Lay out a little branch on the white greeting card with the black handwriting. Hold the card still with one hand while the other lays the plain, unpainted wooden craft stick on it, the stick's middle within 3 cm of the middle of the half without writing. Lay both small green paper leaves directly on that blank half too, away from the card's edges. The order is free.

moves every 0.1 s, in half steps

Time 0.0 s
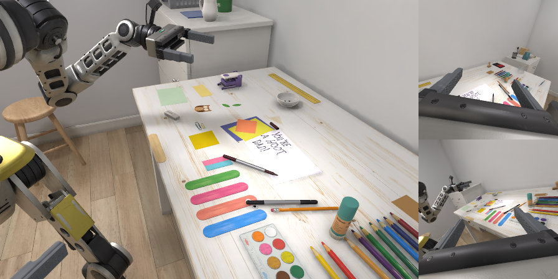C536 R475567286541507591591510459110e391591258 L499551418591507458458511410110e388587436

L500500500500500500460
R507500507499500503500 L507502500499498503500
R519502519498500508500 L519504497500494504500
R534504535496502517500 L542510495499488510500
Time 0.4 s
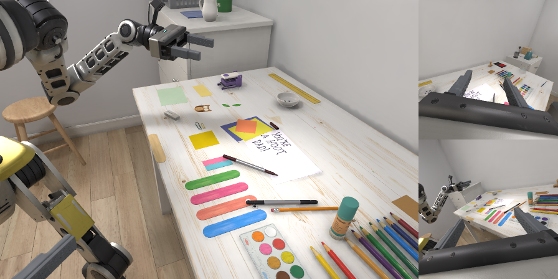C536 R477567288540509591590512459110e392591258 L501552418591508460459510409070e390586437

R545504549493502523500 L566514492497480514500e571514515
R550504556492504524500 L576516492498478515500e600534489
R550504556489506524500 L574516494499476517500e618552451
R547504556489506524500 L570516494497476518500e628556414
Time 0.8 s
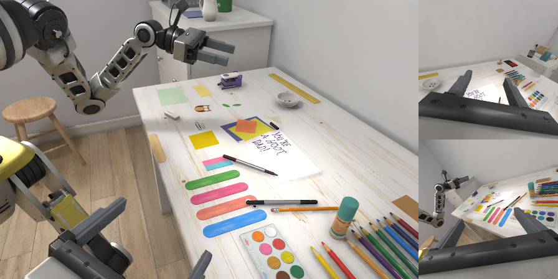C536 R487568299540521589586525455110e401588260 L516555416595518474473505404070e410593434

R550504561488508522500 L576516492497476518500e635546391
R554506570484512524500 L583518490497474518500e633524388
R557504575481516522500 L588520489497472521500e623502392
R557502575478518518500 L589520491498470523500e612484396
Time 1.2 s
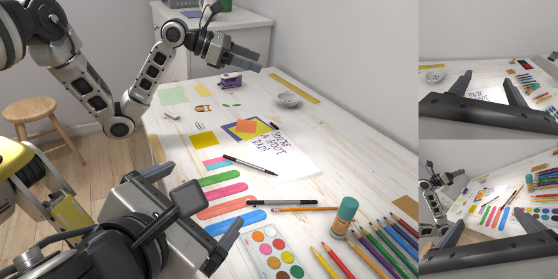C536 R499569314542539582577533445110e413582264 L533559414595532492492500400070e438599411

R554500575478520514500 L590520488498470523500e600470399
R553498573478524509500 L590520488497472521500e589460401
R550496568476526503500 L588520489497472521500e581448399
R549494563476526496500 L588520489497470521500e574434399
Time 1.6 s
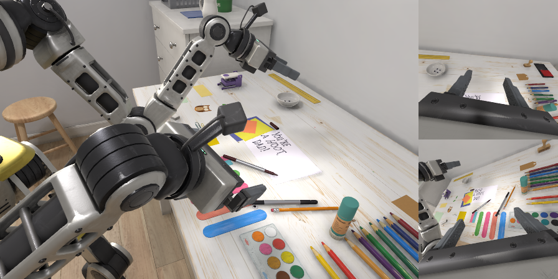C536 R511569330551555566564528428110e424575273 L553563412588547510513498401070e458590389

R548490557477524491500 L583520490498470520500e566420402
R543486553479524485500 L577520491498474520500e558410404
R538482549482522478500e523478533 L558516491500482514500e543418426
R536478546484518475500e522470517 L538510493501488509500e526440451
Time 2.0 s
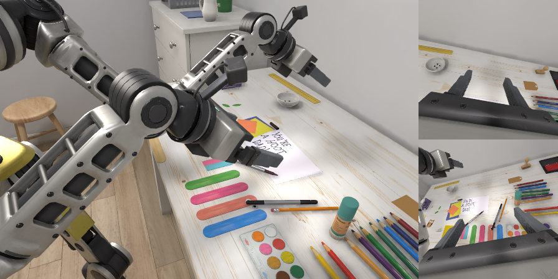C536 R521566343569556545550507414110e431569282 L570567409576559525532500405070e471572370

R532478539486512474500e520466506 L518506498500492504500e512466474
R526480533487508475500e518470505
R519484523492506479500e512478504 L501504502
R512486516495502484500e508486502
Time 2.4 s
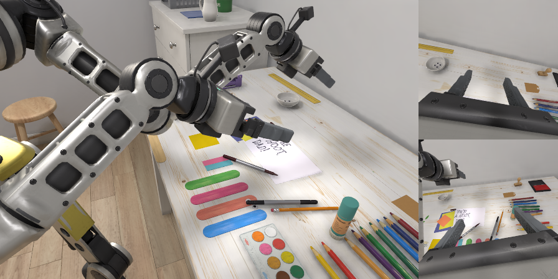C536 R527562350581547536545491411110e434563283 L572567409575560527534500406070e472568367

R505492508496500490500e504492500 L500502500
hold
hold
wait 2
R500500500
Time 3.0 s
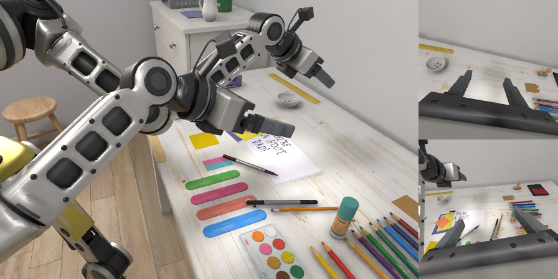C536 R527561351582545536545489411110e435562283 L572568409575560527534500406070e472568367

Le500488486
Le501472468
Le502464461
Le501462464
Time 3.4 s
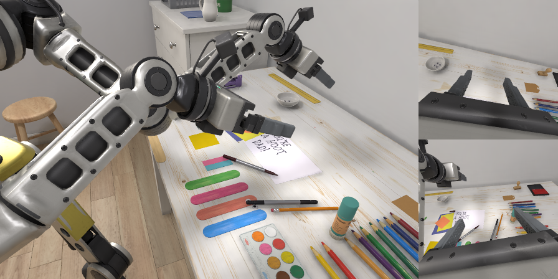C536 R527561351582545536545489411110e435562283 L572568409575560527534500406070e472563362

Le500460467
hold
Le502486492
hold
